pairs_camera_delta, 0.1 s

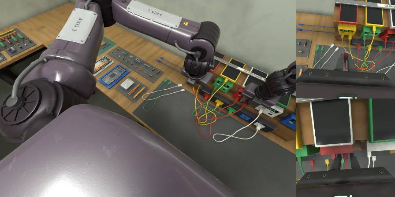R 478 16 608, 17 32 93, 78 54 -33, 25. L 220 -84 578, 33 11 94, 77 54 -34, 11. Base. Camera 1472, 0 -52 -86

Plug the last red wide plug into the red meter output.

R: position x=-5 y=+6 z=-24 rotation rx=+0.4 ry=-0.8 rz=-1.3 grip=+1 | L: position x=+17 y=-20 z=+7 rotation rx=+0.4 ry=-0.4 rz=+0.3 grip=-11
